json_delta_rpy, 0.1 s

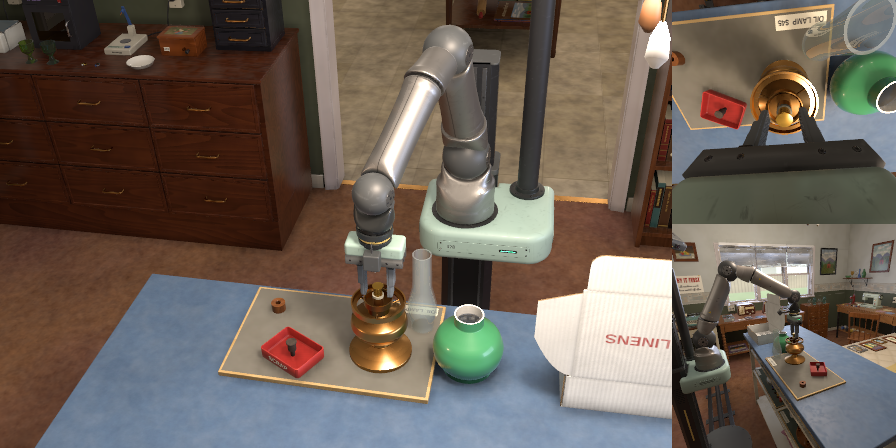R 531 -127 184, 0 0 -100, 1 100 0, 42. Camera 1695 131 1184, -79 -22 -58, -23 97 -7

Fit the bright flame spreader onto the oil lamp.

{"arm": {"grip": 0.39}}
